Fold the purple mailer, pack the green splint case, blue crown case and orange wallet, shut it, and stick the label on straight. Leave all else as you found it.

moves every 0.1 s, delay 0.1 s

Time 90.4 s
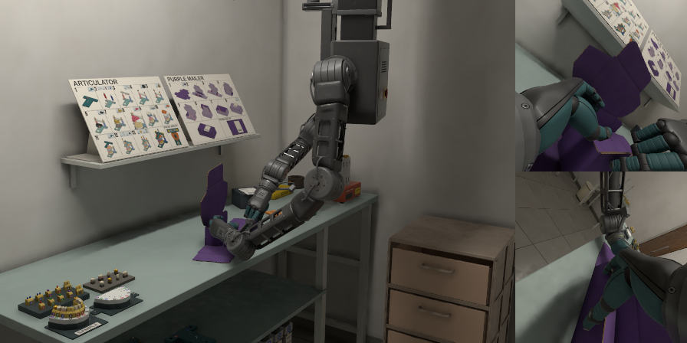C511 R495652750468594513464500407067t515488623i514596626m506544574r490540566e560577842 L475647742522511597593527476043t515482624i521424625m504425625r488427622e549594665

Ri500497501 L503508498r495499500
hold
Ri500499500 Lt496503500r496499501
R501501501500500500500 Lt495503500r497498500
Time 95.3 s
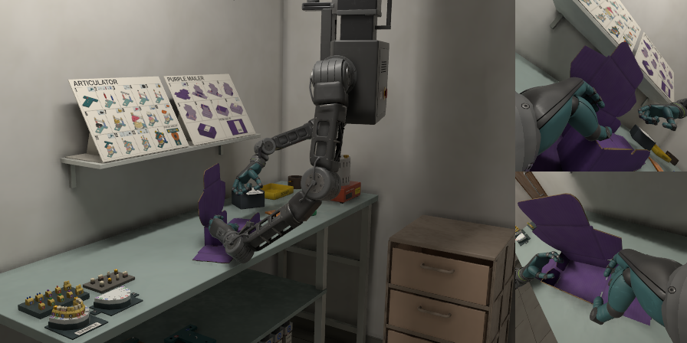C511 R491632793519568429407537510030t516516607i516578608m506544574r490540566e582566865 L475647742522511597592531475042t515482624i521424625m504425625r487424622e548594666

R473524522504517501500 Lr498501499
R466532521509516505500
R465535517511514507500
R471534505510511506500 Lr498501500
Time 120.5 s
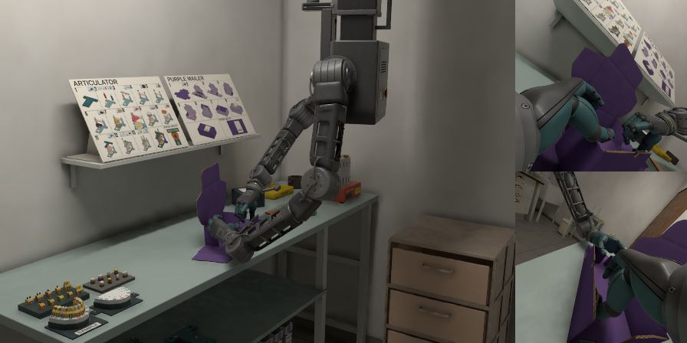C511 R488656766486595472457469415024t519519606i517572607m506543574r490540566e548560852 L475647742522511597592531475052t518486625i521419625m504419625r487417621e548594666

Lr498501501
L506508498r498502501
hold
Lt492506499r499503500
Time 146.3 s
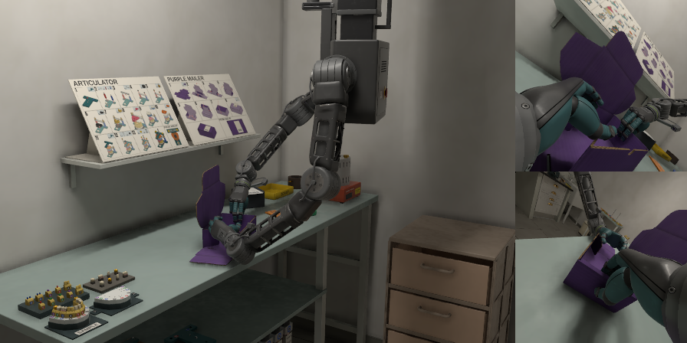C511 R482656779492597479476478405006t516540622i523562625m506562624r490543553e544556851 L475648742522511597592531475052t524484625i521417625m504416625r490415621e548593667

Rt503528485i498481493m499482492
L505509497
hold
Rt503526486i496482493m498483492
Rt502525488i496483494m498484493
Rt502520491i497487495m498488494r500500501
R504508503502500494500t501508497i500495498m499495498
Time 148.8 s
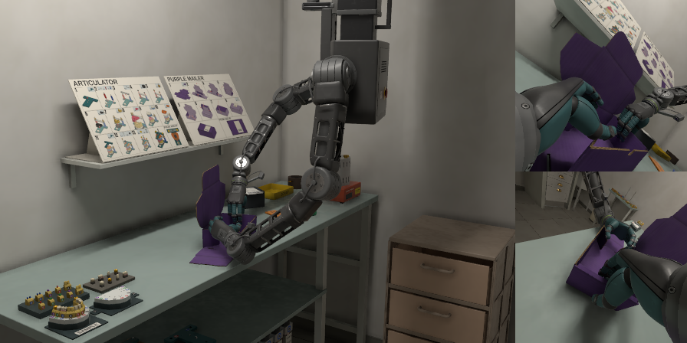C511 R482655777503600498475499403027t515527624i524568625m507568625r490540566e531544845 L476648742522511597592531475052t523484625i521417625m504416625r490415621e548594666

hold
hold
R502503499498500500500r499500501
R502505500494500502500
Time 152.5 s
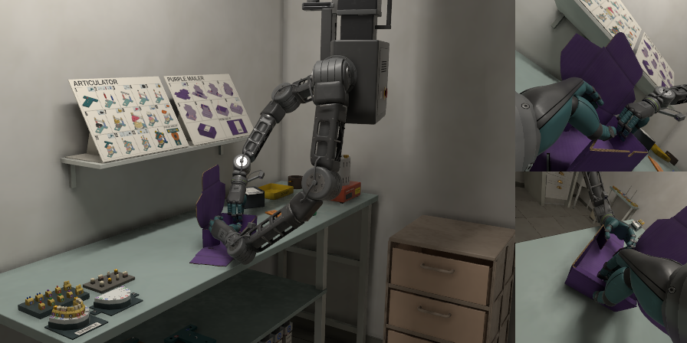C511 R481654776501600500475500403012t515532625i524559625m506559626r490541566e529542843 L476648741522510597592531476053t522485625i521417625m504416625r489414621e548593666

Rt504540479i497483492m499482490
R500500499r500500497
R501500499499500501500i497484493m498483491r500500497
R502499499496500501500t503533482i497486494m495485492
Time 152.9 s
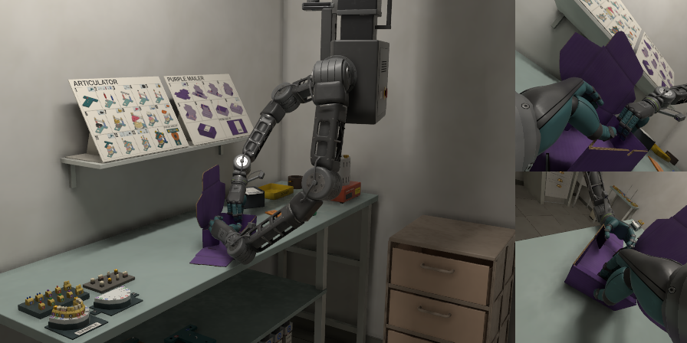C511 R481654777500600500475501403003t516538623i523556624m509556624r490541564e529542843 L476648741522510597592531476053t522485625i521417625m504416625r489414621e548593666

R502498499491500502500t503530485i497487495m496486493r500500497
R501498500487500503500t504527487i498488495m500487494
R501497501484500504500t504526488i498490496m503489495r500501497
R501497501483500504500t503523490i499490496r500501497
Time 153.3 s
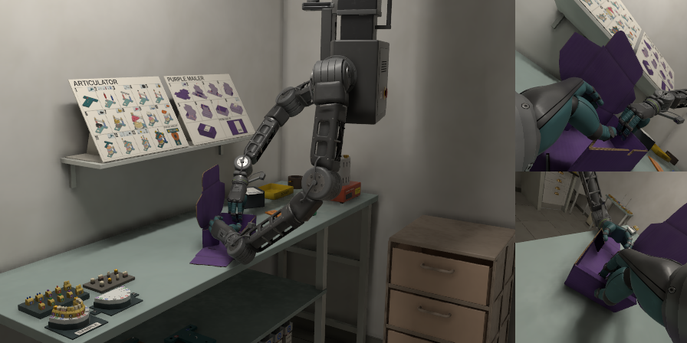C511 R481654777498600493475493403003t515538623i523556624m504556624r490541560e536548848 L476648741522510597592531476053t522485625i521417625m504416625r489414621e548593666

R502497501483500504500t502521492i499492497m499490495
R502497501485500504500t501518493i499492497m499491495r500501498
Rt501516494i499493497m499491495
R501498499496500501500t501514495r500501499
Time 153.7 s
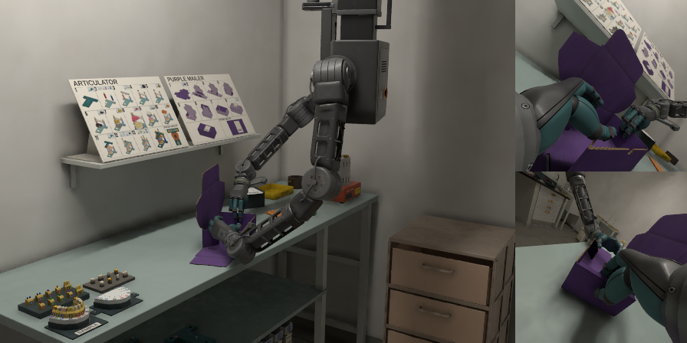C511 R481653778493595470476469408004t516538623i523558625m506557625r490542557e547559852 L476648741522511597592531476053t522485625i521417625m504416625r489414621e548593666

hold
Rt501516494i498491496m499490494
Rt501518493i498490496m499489494 L504506500
Rt501519492m499488493
Rt502521491i498489495m499487493
hold
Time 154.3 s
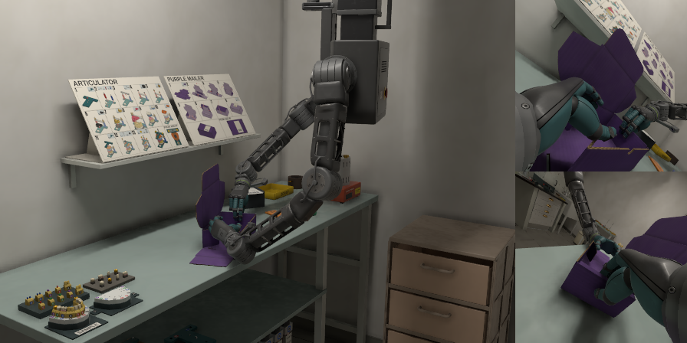C511 R482653778492594467477466409004t515539623i523558625m506558625r490543556e548561852 L476648741522511597592530476054t522486625i521417625m504416625r489414621e548593666

R500503498503500499500i498488495
R500507498507500498500t502522490m500486492
R500510497509500498500 L504506499
R500510497509500498500t502522491
R501512498 L504507498
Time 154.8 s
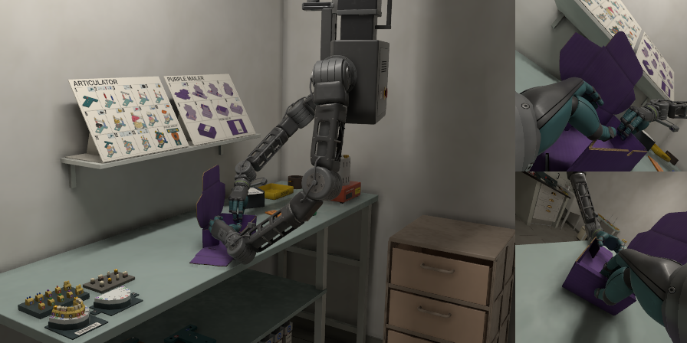C511 R482655778494596473476472407004t515539623i523557625m505557625r490543556e545558851 L476648741522510597592530476054t522486625i521417625m504416625r489414621e548593666

R501513499503500499500t503525488i498488495m500487493
R502514499
R502514499t503527487i498486494m499486493
Rt503528485i497484493m498484492
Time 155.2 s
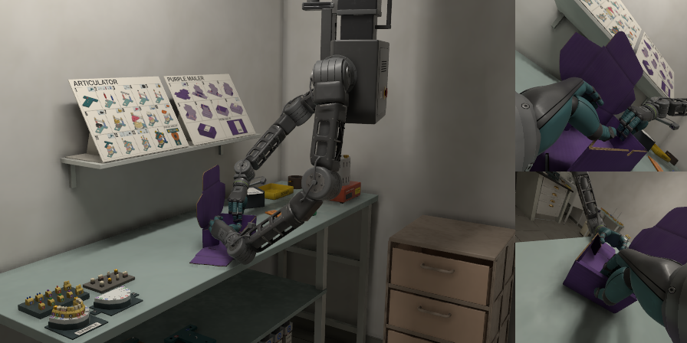C511 R481656778495598479476479405003t517540622i523558625m507558624r490543556e543556850 L476648741522510597592531476054t522486625i521417625m504416625r489414621e548593666

R503514498t503529485i497483493m498483492 L504506498
Rt503530485
Rt502529485
R504514498
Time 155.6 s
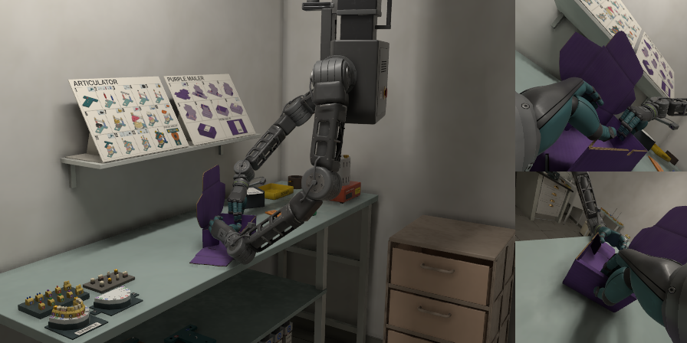C511 R481656778495598479476479405003t518541621i524558625m510558624r490543556e543557850 L476648741522510597592531476054t522486625i521417625m504416625r489414621e548593666

Rt501528486i497484493m495484492
Rt501527487
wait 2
L503502498
R504515498 L504502498
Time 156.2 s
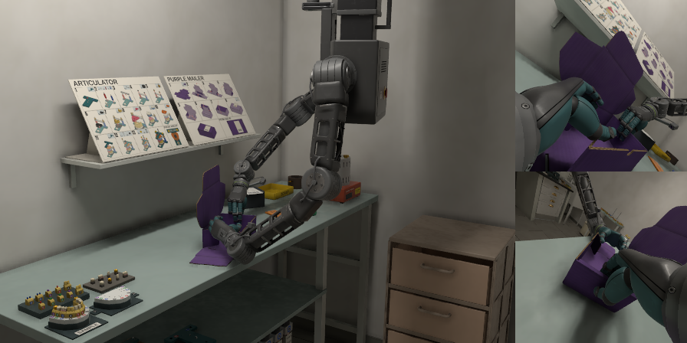C511 R481656778495598479476479405003t518541621i525558625m509558624r490543556e543557850 L476648741522510597592531476054t522486625i521417625m504416625r489414621e548593666

L504501498
L503497495
L499485484499502502500
L494473471497504505500
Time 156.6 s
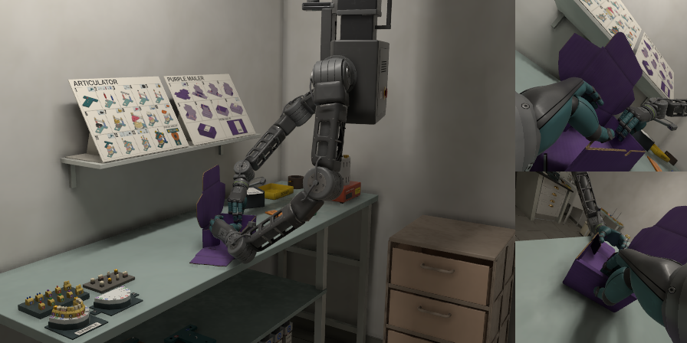C511 R481656778495598479476479405003t518541621i525558625m509559624r490543556e543557849 L476647741522510597592530475056t516487625i521417625m504416625r488415621e549593665

L488471458494507507500t499502500i500499500
L487478451492509509500t500502500
L486482447492509510500
L487484450492509509500
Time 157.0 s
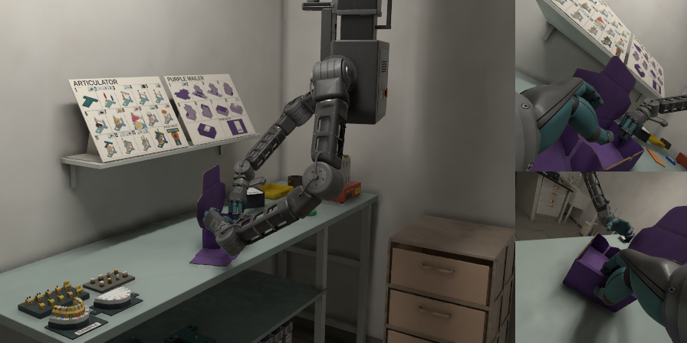C511 R481656778495598479476479405003t518541621i525558625m509559624r490543556e543557849 L472637724530522593586537464058t515490625i521416625m504416625r488416621e548588651

L491490467495506506500
L496496485
L501500498
hold
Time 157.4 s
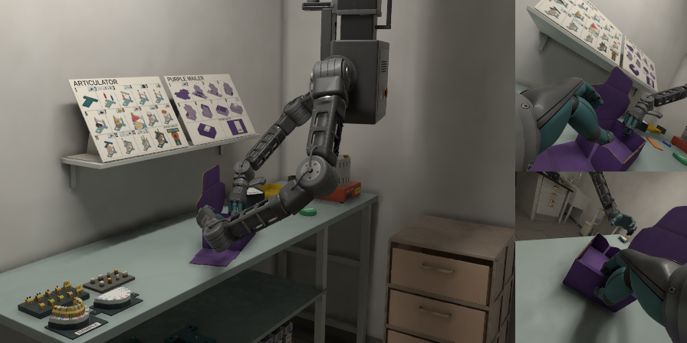C511 R481656778495598479476479405003t518541622i525558625m509559624r490543556e543557849 L469634713534529589580541456059t515490625i521416625m504416625r488416621e542583643

hold
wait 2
L500500498e501502503
hold
L500500498
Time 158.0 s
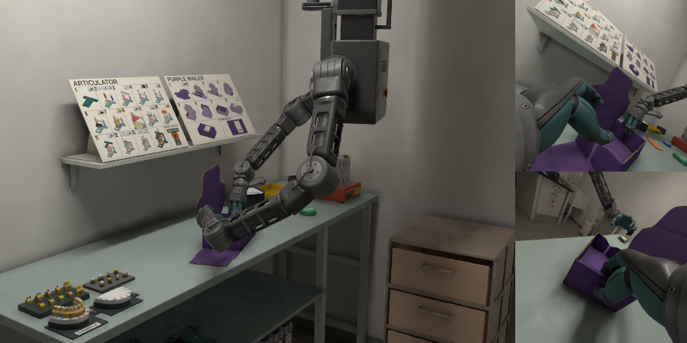C511 R481656778495598479476479405003t518541622i525558625m509558624r490543556e543557849 L469634713534529589580541456059t515490625i521416625m504416625r488416621e542583643

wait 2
Li500499500
Lt500505500i501493501m500496500r500506499
Lt500513500i502485501m501489501r500526489
Lt500519499i502484500m501482500r502543465
Lt500517498i502486498m502482500r502536451
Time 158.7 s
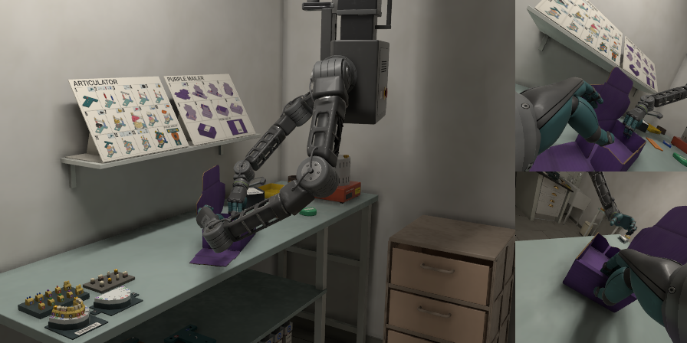C511 R481656778495598479476479405003t518541622i525558625m509558624r490543556e543557849 L469634713534529589580541456070t515495625i522408626m504412626r488425619e543584644

Lm501488499
Lr501503481
Lr500500492
Lr500499495
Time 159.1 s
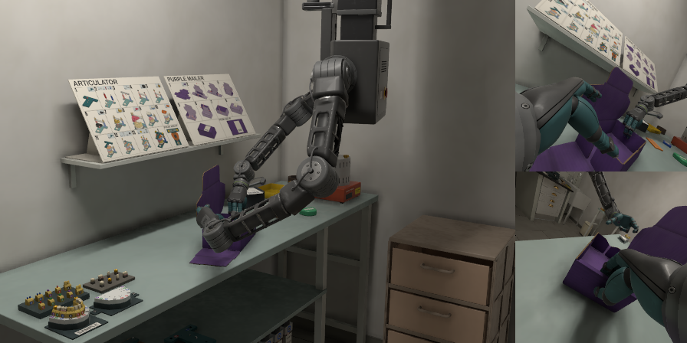C511 R481656778495598479476479405003t518541622i525558625m509558624r490543556e543557849 L469634713534529589580541456096t515511623i524395625m506395625r490461572e543584644

hold
hold
hold
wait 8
L499502494497503506500t500496501i500502501m500503500
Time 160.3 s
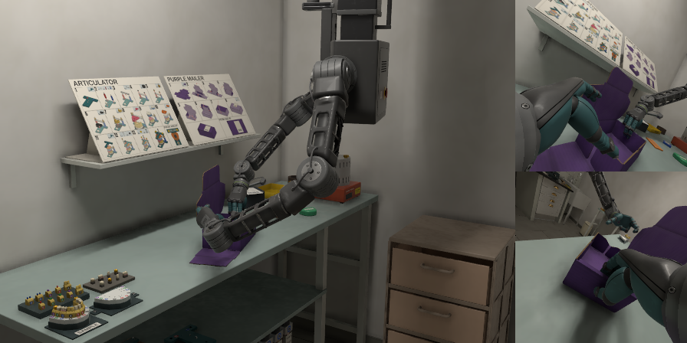C511 R481656778495598479476479405003t518541622i525558625m509558624r490543556e543557849 L469634713534529589580541456096t515512623i524395624m506394625r490460566e543584644

L497504490494507512500t500483501i500512501m500512500
L495504488493509516500m500512500
L495504488493509517500t500487500i500511500m500512500
L496505488493509517500t500487500i500510499m500512500
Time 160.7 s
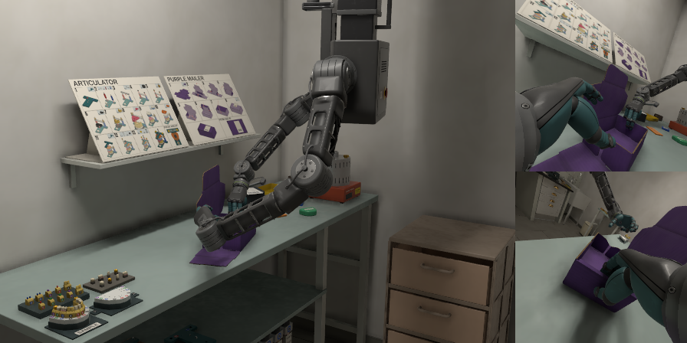C511 R481656778495598479476479405003t518541622i525558625m509558624r490543556e543557849 L467636710536541584568549446076t515497624i523406626m506405625r490460566e538583644

L496505488493509516500t500492500i500511500m500512500
L497505489493509516500t500491500i500511500m500512500
L497505488492509516500t500495500i500505500m500505500
L497505488492509516500i500505500m500505500
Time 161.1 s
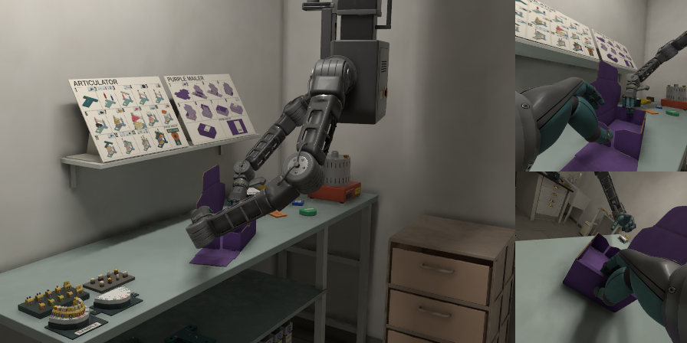C511 R481656778495598479476479405003t518541622i525558625m509558624r490543556e543557849 L466638706535556575548558434052t515486624i523419626m506419625r490460566e532581643

L496505488493509516500t500501500i500501500m500501500
L497505489493509516500t501491499i500506500m500506499r500500499
L497505489493509516500t500498500i500502500m500502500r501500500
L498506488493509516500t501489499i500506499m500506499r500500499
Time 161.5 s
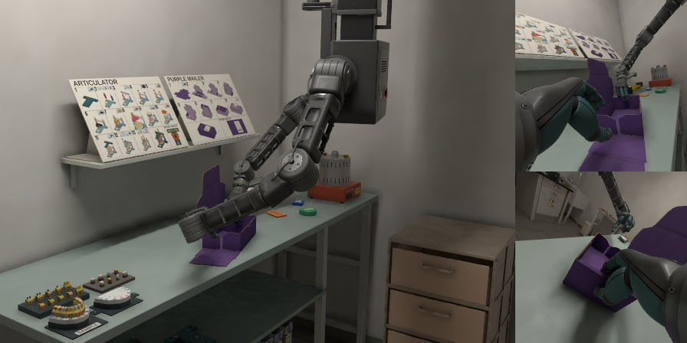C511 R481656778495598479476479405003t518541622i525558625m509558624r490543556e543557849 L464641702530569566529559425046t515484624i523422625m506422625r490460566e528578642

L498507488493509516500t500503501i500499500m500499501r500500501
R504515499500500500500 L498508488493510516500i500499500
R504515499499500500500 L497511488493510516500
R504515500498500500500 L497518488495510515500
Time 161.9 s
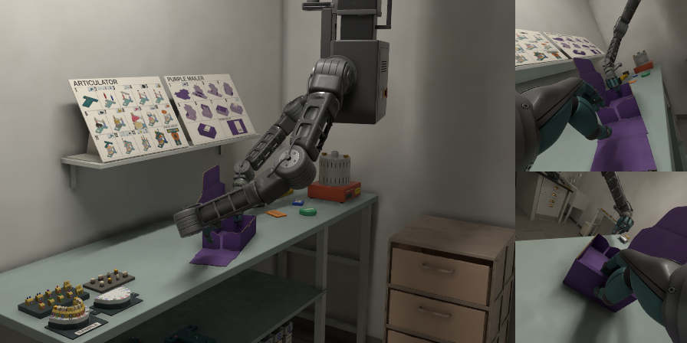C511 R481656778495597478476478405003t518541622i525558625m509558624r490543556e543557849 L462644696520582554502555417042t515481625i523424625m506424626r490460566e526576640

R504515500498500500500 L498525488496510513500
R505515500498500501500 L498530489498509510500
R505515500498501501500 L499530490499508507500
R504515500499501500500 L500521494
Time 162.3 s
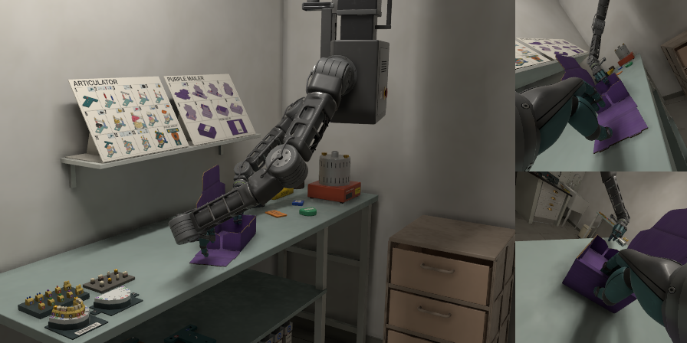C511 R481656778494597475477474406003t518541621i525559625m509559624r490543556e545559850 L461653692513586549484551415044t515483625i523424625m506424626r490460566e521576645

Rt502528486 L500508497499502501500
hold
hold
hold
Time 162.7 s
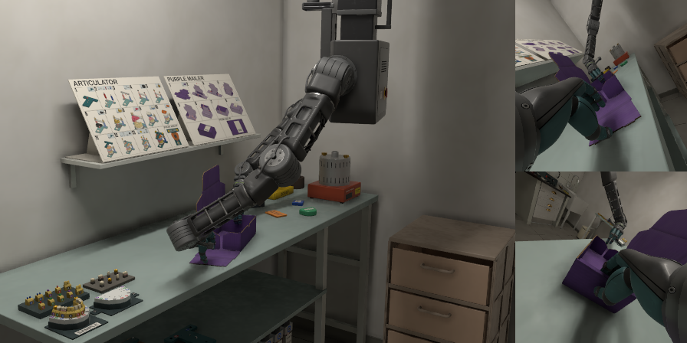C511 R481656778493596474476473407003t518541621i525559625m509559624r490543556e546560850 L460658691512587548479550416044t515483625i523424625m506424626r490460566e516576649

R504514501500500499500
R505513502499500500500
R505513502498500500500
R505513503498501500500
R505513503498501500500
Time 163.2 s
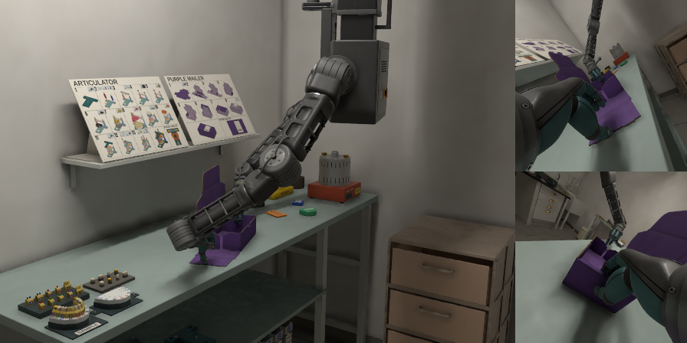C511 R481656779492596472477471407003t518542621i525560625m509560625r490543556e547561850 L460658691512587548479550416044t515483625i523424625m506424626r490460566e516577649

R505512503
R505512503500500500500
hold
Rt501525487
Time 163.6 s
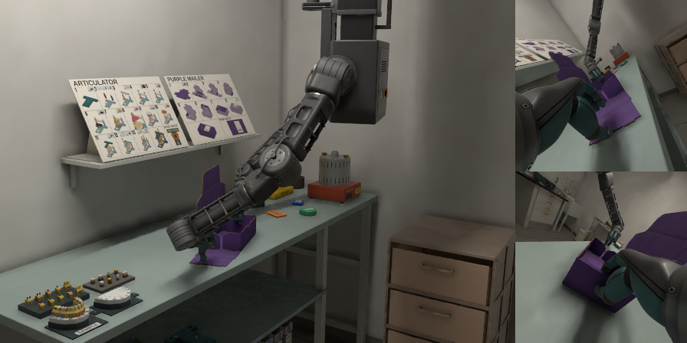C511 R481656779492595469477468408003t518543621i525561625m509561625r490543556e548562850 L460658691512587548479550416044t515483625i523424625m506424626r490460566e516577649

R505512502501500499500
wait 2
R505512503
R505512504500500500500
R506512506
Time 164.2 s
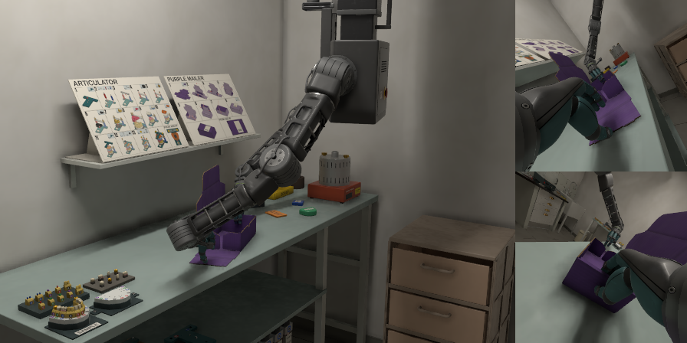C511 R481656779492594468477467409003t518543621i525561625m509561625r490543556e548563850 L460658691512587548479550416044t515483625i523424625m506424626r490460566e516576649

R506512507500500500500
R506512507500500499500
R506512506500500499500
hold
